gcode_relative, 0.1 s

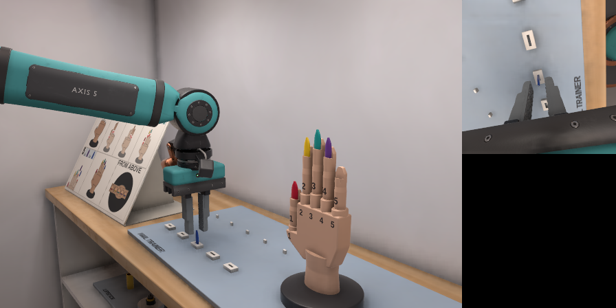R 443 155 55, 0 0 -100, -84 -54 0, 20. Camera 525 -694 363, -1 98 -19, 100 1 -2

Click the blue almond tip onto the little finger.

G4 P0
